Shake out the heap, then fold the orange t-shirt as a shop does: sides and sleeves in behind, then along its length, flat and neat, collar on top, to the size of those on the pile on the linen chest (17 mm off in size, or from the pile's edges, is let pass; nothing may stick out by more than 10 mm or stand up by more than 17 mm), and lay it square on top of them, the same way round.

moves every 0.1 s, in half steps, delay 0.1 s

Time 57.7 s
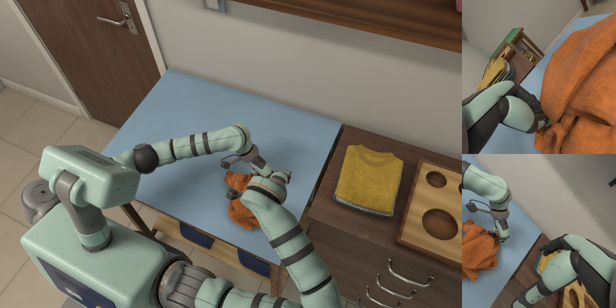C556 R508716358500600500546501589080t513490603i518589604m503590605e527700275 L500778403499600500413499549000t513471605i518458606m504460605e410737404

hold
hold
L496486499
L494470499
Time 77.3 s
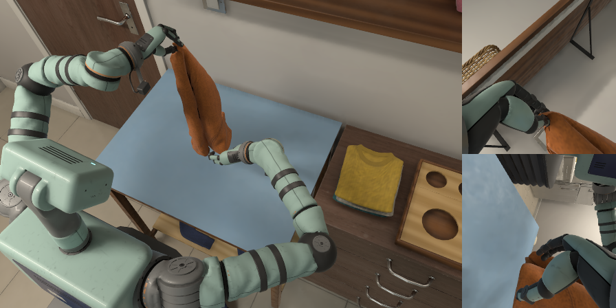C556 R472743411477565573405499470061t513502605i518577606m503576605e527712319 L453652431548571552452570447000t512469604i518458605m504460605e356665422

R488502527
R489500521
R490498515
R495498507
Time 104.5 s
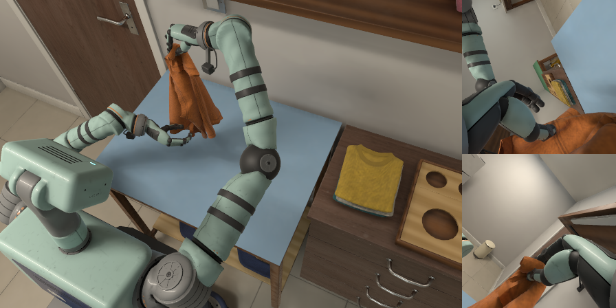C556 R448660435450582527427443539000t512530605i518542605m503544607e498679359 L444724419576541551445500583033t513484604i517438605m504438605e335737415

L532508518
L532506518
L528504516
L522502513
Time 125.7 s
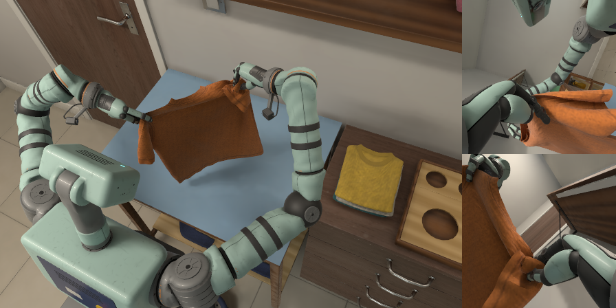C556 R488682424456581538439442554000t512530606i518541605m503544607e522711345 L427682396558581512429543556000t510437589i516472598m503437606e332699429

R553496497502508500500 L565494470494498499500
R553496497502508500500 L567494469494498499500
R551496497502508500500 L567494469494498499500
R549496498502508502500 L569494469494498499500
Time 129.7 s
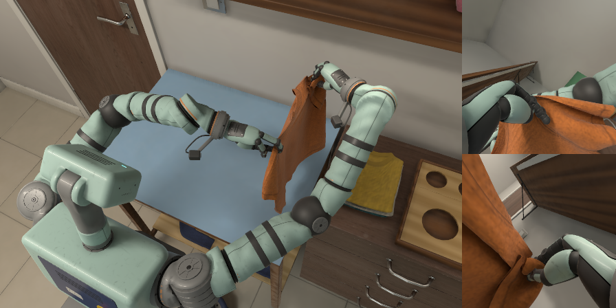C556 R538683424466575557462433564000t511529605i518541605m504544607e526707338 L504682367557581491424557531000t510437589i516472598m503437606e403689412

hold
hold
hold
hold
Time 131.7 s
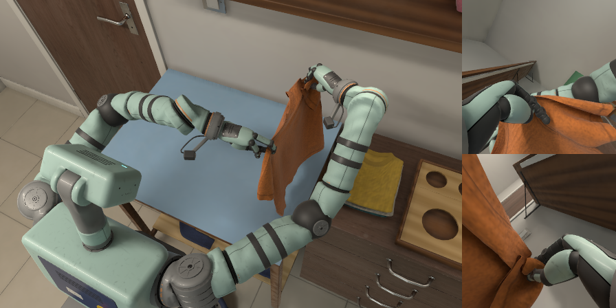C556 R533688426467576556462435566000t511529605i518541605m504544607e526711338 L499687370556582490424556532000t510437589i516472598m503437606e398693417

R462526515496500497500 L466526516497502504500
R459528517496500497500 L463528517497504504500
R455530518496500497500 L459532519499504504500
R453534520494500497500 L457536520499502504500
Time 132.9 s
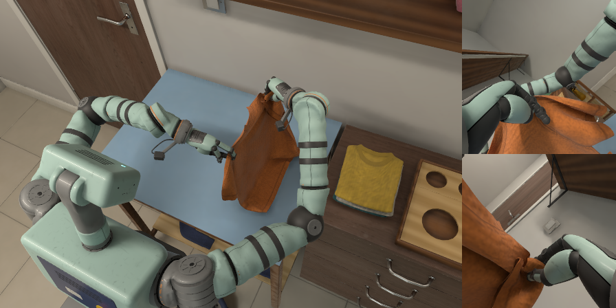C556 R507712439474585546457447573000t511529606i518541605m504544607e524724340 L473712383549586486420551532000t510437589i516472598m503437606e375709431

R455538522495500495500 L457540520497502506500
R455540522495498495500 L457540520499500506500
R457538520494500497500 L455540520499500506500
R457538520494500497500 L457540518499500506500
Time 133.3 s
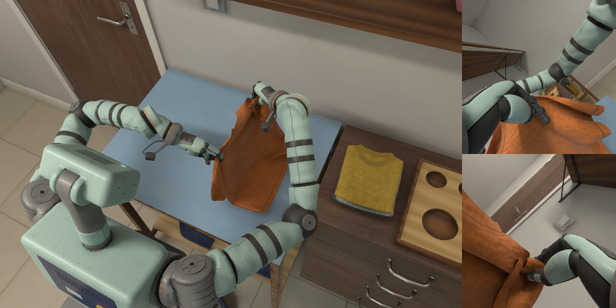C556 R498722444476587542456451575000t511529606i518541605m504544607e521728344 L464721388545588485418548531000t510437589i516472598m503437606e364715433

R457540520495500495500 L459540519
R457540520495500495500 L459542519501500504500
R457542520494500497500 L459544519501498506500
R459542519494500497500 L459544517501498506500
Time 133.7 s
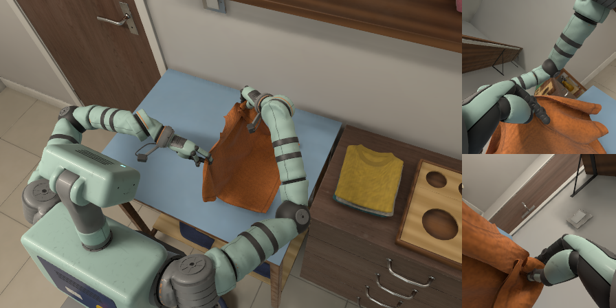C556 R487733450478590537454457578000t511529606i518541605m503544607e516732349 L454733394542590485416545531000t510437589i516472598m503437606e350722433

R461542517495500495500 L460544515501498506500
R459544519495500495500 L461544517
R459544519494502497500 L461544517503498504500
R461544519494502497500 L461544517503498506500
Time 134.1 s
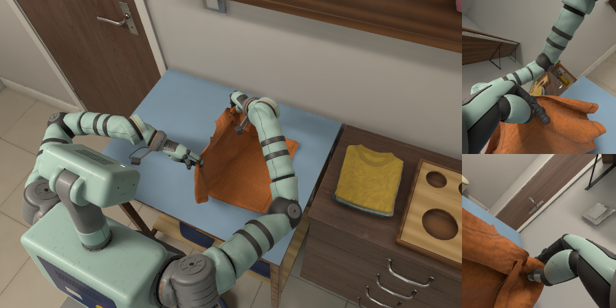C556 R480742453480592534453461579000t511529606i518541605m503544607e513734353 L446742397540591486414542530000t510437589i516472598m503437606e342726432

R461542517495500495500 L461542517501500506500
R459542517495500495500 L461542517501498504500
R459542519495500495500 L461542517503498504500e460522483
R459540519494500497500 L461542517503498506500
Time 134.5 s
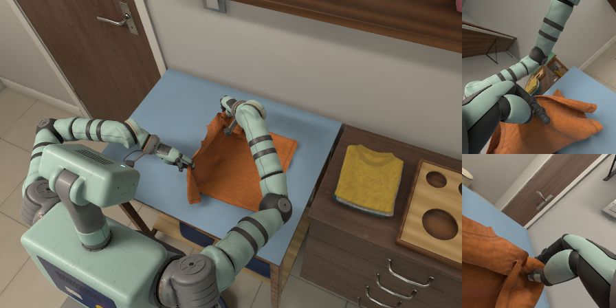C556 R471753458483594529453466581000t511529606i518541605m503544607e507737357 L438752402537592488412538529000t510437589i516472598m503437606e332729429

R459540519494500497500 L459540519501498506500
R459538521495500495500 L459538519501498504500
R459536521497500496500 L459536519501500504500
R457532520496500497500 L459536519503500506500
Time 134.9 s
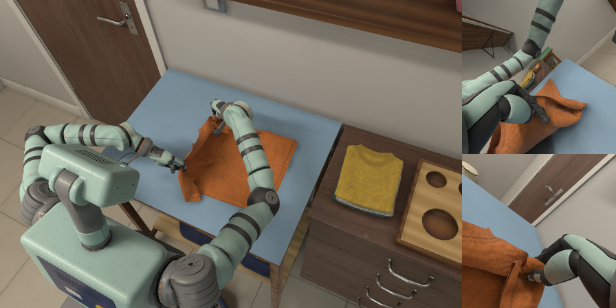C556 R461763464486596525451472583000t511529606i518541605m503544607e497739364 L427763407533594490411534529000t510437589i516472598m503437606e320732423

R459530519496502497500 L461532519
R461526517496502497500 L461526517501500504500
R464522515496500497500 L466524516501500504500
R468520512497500496500 L470522514501500504500
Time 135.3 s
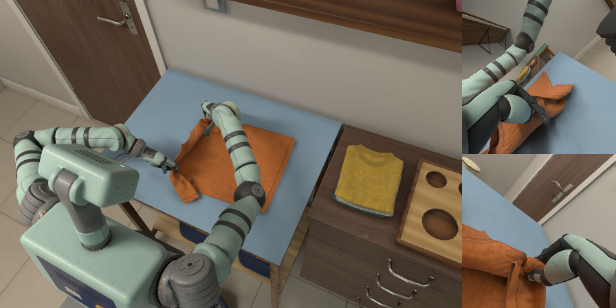C556 R453770468487597521451475584000t511529606i518541605m503544607e490739368 L420769411530595491410532529000t510437589i516472598m503437606e314732420

R474518511 L474518511501500504500
R477514509498500500500 L477514509501500504500
R481510508498500500500 L481510508
R485506504498500498500 L485508506502500502500
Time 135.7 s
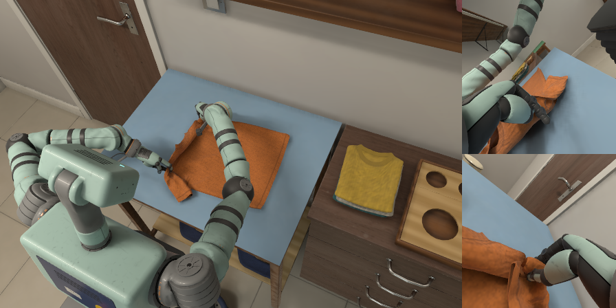C556 R447774471489598519451478584000t511529606i518541605m503544607e482738372 L414774414528596491409529529000t510437589i516472598m503437606e310731417

R492502501 L492504501
R498498498 L498498498
hold
hold
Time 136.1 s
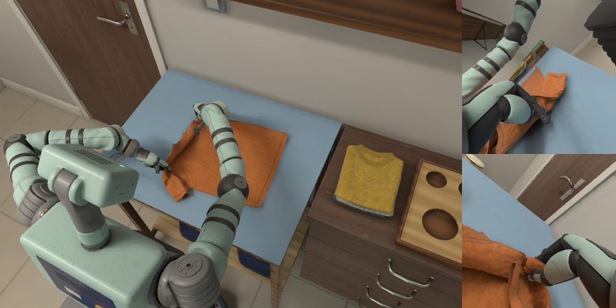C556 R445775472490598518450479584000t511529606i518541605m503544607e478737373 L412775415527596492409528529000t510437589i516472598m503437606e308731416

hold
hold
hold
R501494496
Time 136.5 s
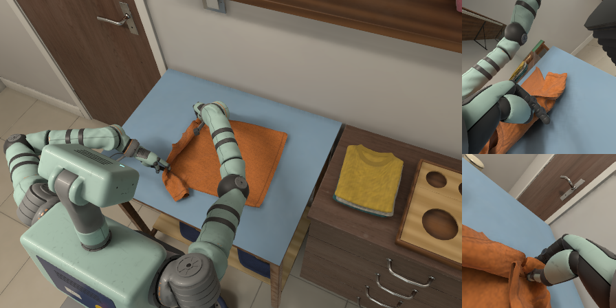C556 R445775472490598518450479584000t511529606i518541605m503544607e478737373 L412775415527596492409528529000t510437589i516472598m503437606e308731416

hold
hold
hold
hold
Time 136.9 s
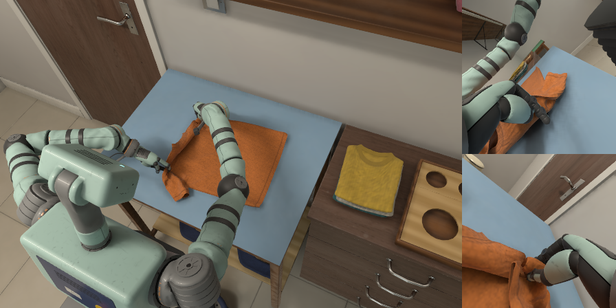C556 R445775472490598518450479584000t511529606i518541605m503544607e478737373 L412775415527596492409528529000t510437589i516472598m503437606e308731416

hold
hold
hold
hold
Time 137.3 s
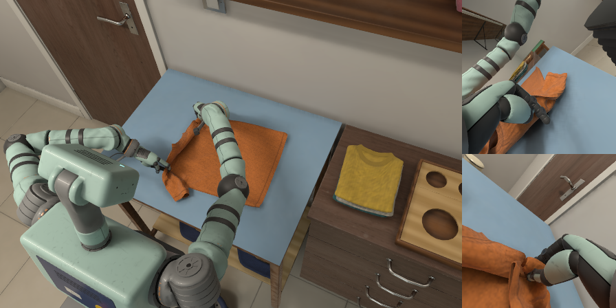C556 R445775472490598518450479584000t511529606i518541605m503544607e478737373 L412775415527596492409528529000t510437589i516472598m503437606e308731416

Lt501526514m500487499
Lt501528515m501485500
Lt501528514m501485500
Lt503521508m500488499
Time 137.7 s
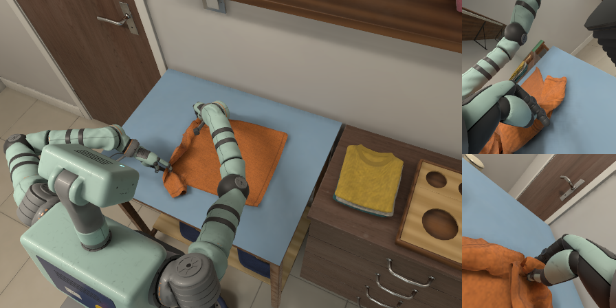C556 R446775472490598518450479584000t511529606i518541605m503544607e478737373 L412775415527596492409528529000t506451597i515476595m503426606e308731416

Lm500493499
hold
Lt505508503
hold
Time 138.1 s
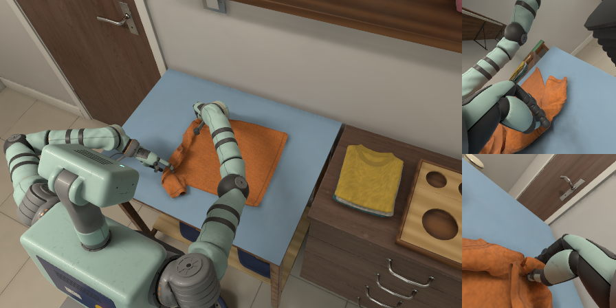C556 R445775472490598518450479584000t511529606i518541605m503544607e478737373 L412775415527596492409528529003t505463602i515478594m504417605e308731416

hold
hold
Rt506539478i496476485m501484490 L496498499
Rt504524489i498489494m500495495 L490498501
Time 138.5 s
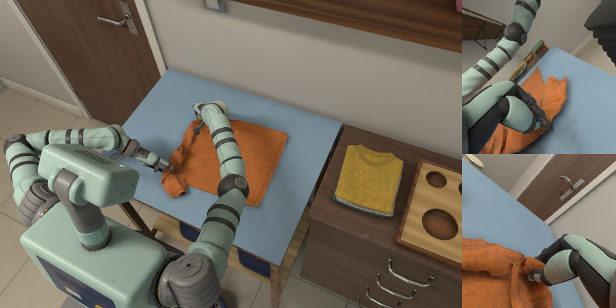C556 R445775472490598518450479584000t511529606i518541605m503544607e478737373 L412775415527596492409528529004t505464602i515478594m504417605e308731416

Rt502500497i500511500m500511498 L484498502
Rt501484499i500521501m500518499 L481500506
Rt502481500i499520500m501517499 L481500506
R501494496i499518499m500514499 L481498506
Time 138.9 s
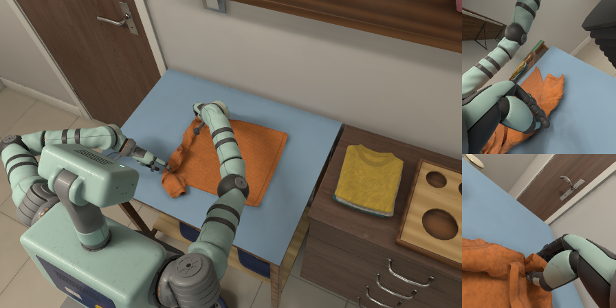C556 R445775472490598518450479584026t513519604i518558606m503559606e478737373 L408775417527596492409528529004t505464602i515478594m504417605e305729414

Rt500493500i499508499 L481496508
R501492496t500499500i500503500m500503500 L483496508
R499488494 L483492508
R501482494 L483488506
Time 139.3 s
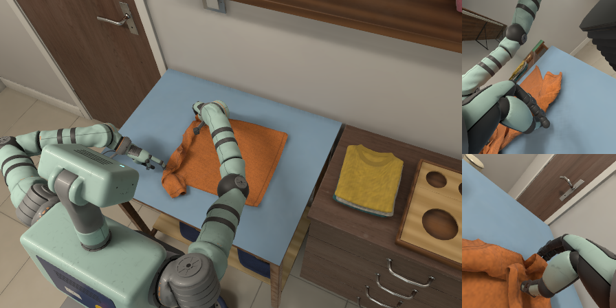C556 R445774472490598518451479584040t513513604i517566605m503566605e478737373 L404775419527596492409528529004t505464602i515478594m504417605e303728412

R501478496 L485484506
R501472496 L487480508
R501468496 L489478507
R501468496 L489478505
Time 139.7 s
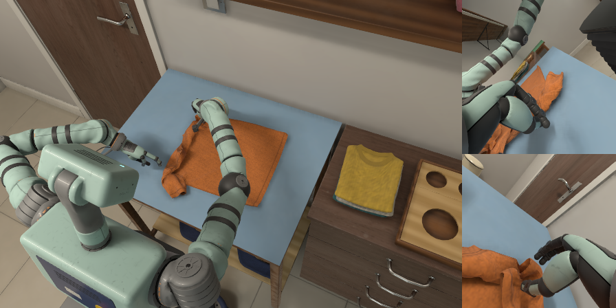C556 R445770472490598518450479584040t513513605i518566605m504566605e479735373 L401772421527596492409528529004t505464602i515478594m504417605e300725411

R501474496 L490482503
R501478496 L494484503
hold
hold
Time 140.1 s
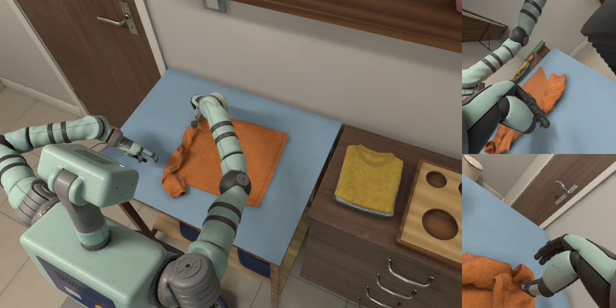C556 R445765472490598518450479584040t513513605i518566605m504566605e480733374 L399769422527596492409528529004t505464602i515478594m504417605e299722410

R501496494
hold
hold
R510490489500502500500 L500494500t506515502i502490506m500516501
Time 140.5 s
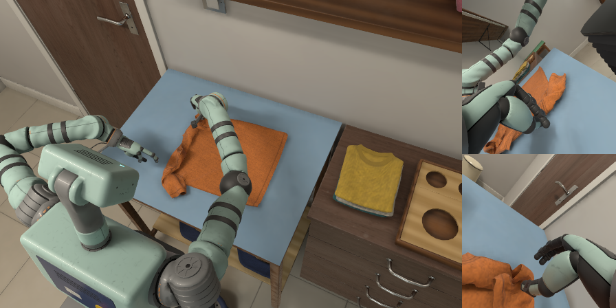C556 R445765471490598518450479584040t513513605i518566605m504566605e481733374 L399769422527596492409528529004t505464602i515478594m504417605e299722410

R519484482 L500490502500500502500t505521502i504467512m500519500
R526480475498504500500 L501488504500498502500t505521501i504459511m500514499
R533476468498506500500 L501486506502498502500t505514501i502470507m500505499
R537470463498506500500 L501484508501498504500i500483500
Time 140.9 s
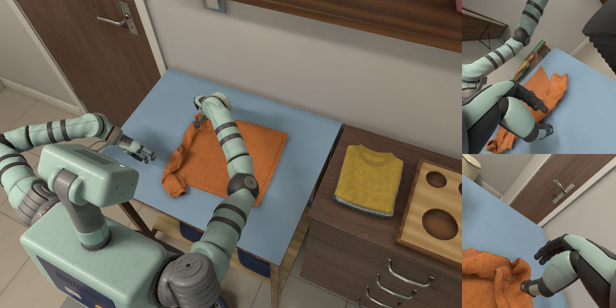C556 R451762467491598518453480586040t513513605i518566605m504566605e488734371 L399767424526596492408527528034t511485604i519442606m504434605e299721410

R542466459498508500500e552492477 L501482510501496504500i499493499
R548464456498508500500e556488471 L500482512501496504500t501501500
R551464452496508499500 L500480512501496504500
R553466451496510499500 L502480512501496504500
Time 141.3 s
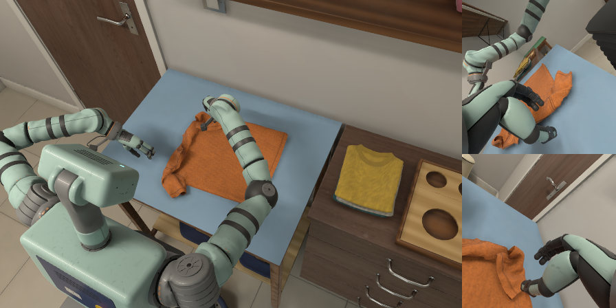C556 R459755459492598517458481589040t513513605i518566605m504566605e498733366 L399764427523597493407524526039t512487604i518435605m504434605e300719411

R553468449496510499500 L502482514501496504500
R555472449496508499500 L502484514501496504500
R555476449496508499500 L502484514501496504500
R553480449496508499500 L502484514501496504500
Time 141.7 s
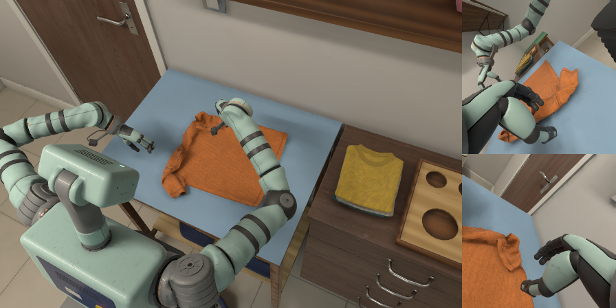C556 R471749448494599515464483592039t513513605i518566605m504566605e510731357 L399761430520598495405521524039t512487604i518435605m504434605e301717412

R555484449496510499500 L502486512501496504500
R555490449496508499500 L502488512501498504500
R553494449496506499500 L504490515501498504500
R555496449494508499500 L504490515501496504500
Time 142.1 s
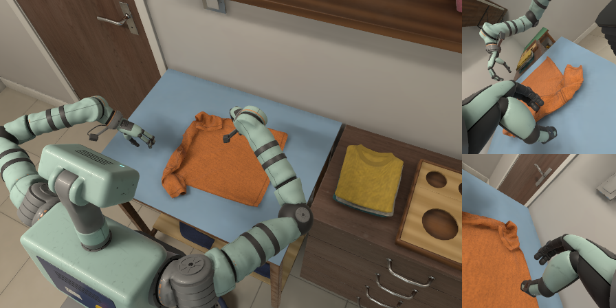C556 R485747436496599513471486595039t513513605i518566605m504566605e521729344 L400758434517599496404517521039t512487604i518435605m504434605e304716414

R555498449494506499500 L504490515501496504500
R554498447494506499500 L504490515
R554496447494506499500 L504490515500498502500
R554496447494506499500 L504490515501496504500
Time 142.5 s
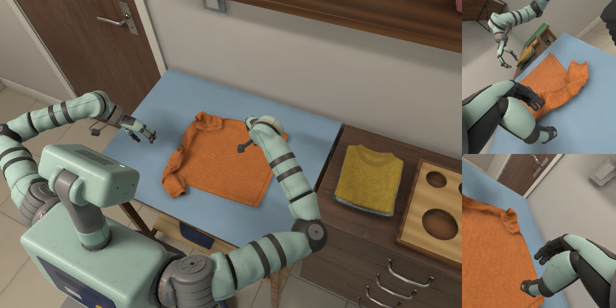C556 R496747426497599510475490596039t513513605i518566605m504566605e526727335 L400757438515599497403515520039t512487604i518435605m504434605e305716416

R556498447494506499500 L504492517501496504500
R556498447494506499500 L504492517502496502500
R554496447494506499500 L504492515502496502500
R554498445494506499500 L504492517
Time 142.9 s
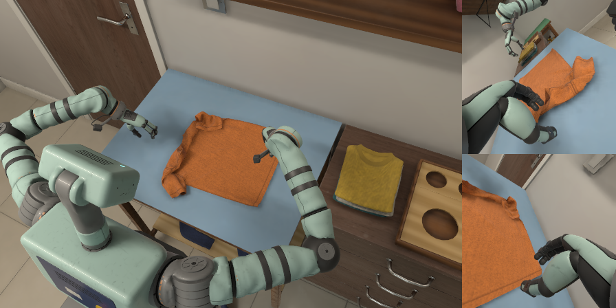C556 R508747414498600506480494598039t513513605i518566605m504566605e531724322 L401756442512599498402513517039t512487604i518435605m504434605e307717418

R554498447496506497500 L504494517499498504500
R549498450496506497500 L504494515499496504500
R547496452494504499500 L504494513502496502500
R540496459496504499500 L504496513
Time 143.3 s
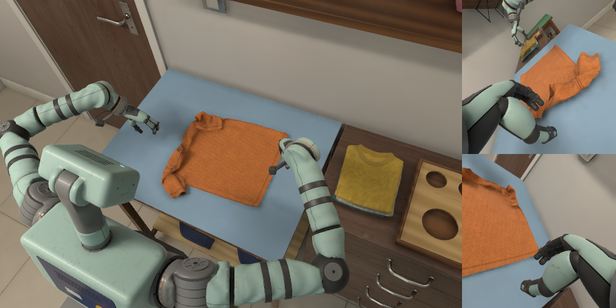C556 R520747403499600503484497599039t513513605i518566605m504566605e534721309 L402755446510599498402510515039t512487604i518435605m504434605e310717420

R533496464496504499500 L503496510502498502500
R526498471496504499500 L501496508
R521498479 L501498506
R510498487
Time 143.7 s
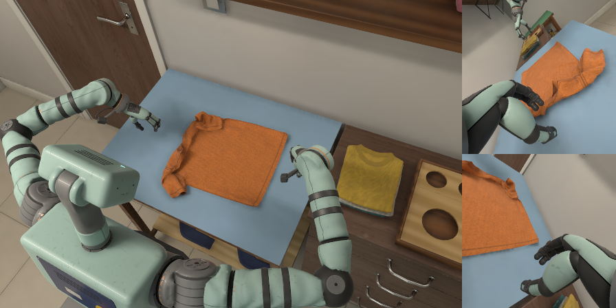C556 R527747395499600501487499599039t513513605i518566605m504566605e534717300 L403755448509600499401509513039t512487604i518435605m504434605e312717421

hold
R498496498
hold
hold
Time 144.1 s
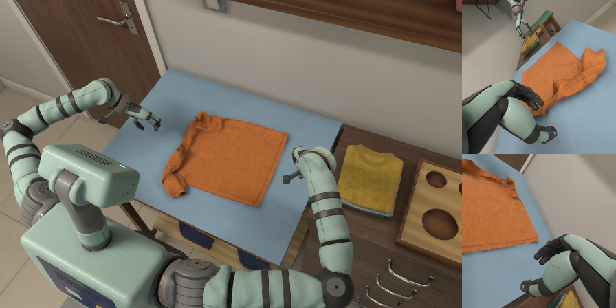C556 R528747395500600500487500599039t513513605i518566605m504566605e534717300 L403755449509600499401509513039t512487604i518435605m504434605e312717421

hold
hold
R498498500 L498496500
hold
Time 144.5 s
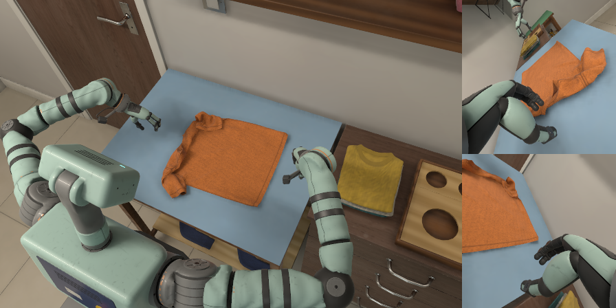C556 R528747395500600500487500599039t513513605i518566605m504566605e534717300 L403755449509600499401509513039t512487604i518435605m504434605e312717421

hold
hold
R488500502500502500500t500494500i500505500m500505500 L505496491t500494500i500505500m500505500
R475502509500504500500t500489500i500511500m500511500 L512494483500502500500t500489500i500511500m500511500
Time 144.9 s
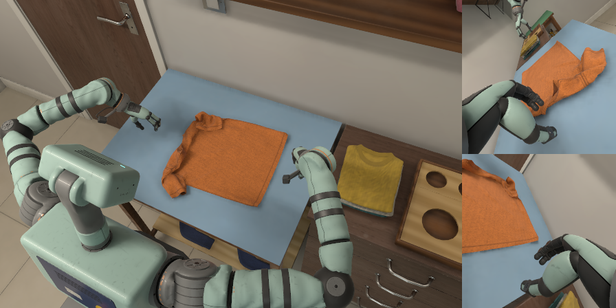C556 R527748396500600500488500599041t513512605i518567605m504566605e534717300 L404755448509600499401509513038t512486604i518436605m504435605e312717421

R462504513500506500500t500485500i500514500m500514500 L519494478500506500500t500488500i500512500m500512500
R453506518500508500500t500489500 L524494473500506500500t500494500i500506500m500506500
R447512521500510500500 L528494469500506500500t501492498i500506498m500503499
R445514521500510500500m500502500 L531494466500508500500t500501500i500502500m500502500
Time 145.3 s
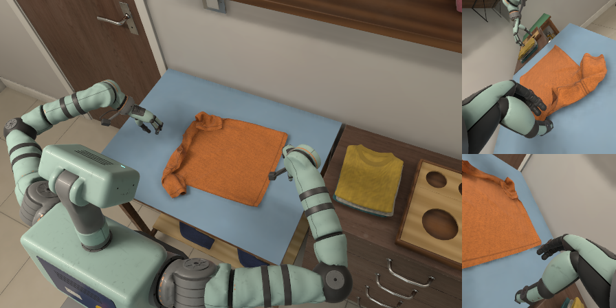C556 R519749399500600500492500600068t513499605i518580605m504579605e534718304 L408754444508600498402509517017t513476604i518446605m504446605e314718422

R443516521500510500500 L533496466500508500500t500498500i500502500m500503500e524502513
R443520521500510500500e494528542 L533496466500508500500i500501501
R445520521502510500500 L533496466500508500500t501494499i500504499m500502499
R447522519502510500500 L535498468500508500500t502482493i499512495m500506497
